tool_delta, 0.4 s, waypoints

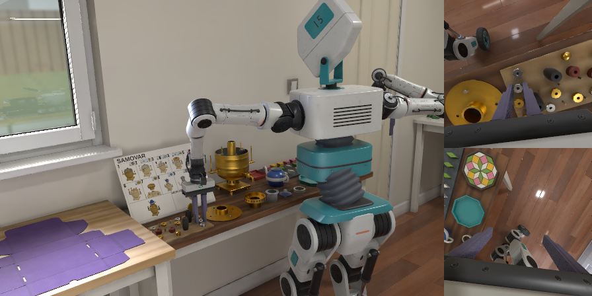R 701 432 1866, 0 100 0, 80 0 -61, 128. L -118 707 1564, 0 100 0, -90 0 -45, 23. Base. Camera 730, -1 25 97, 100 4 0

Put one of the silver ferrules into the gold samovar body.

L500499497500500500477 B500500500
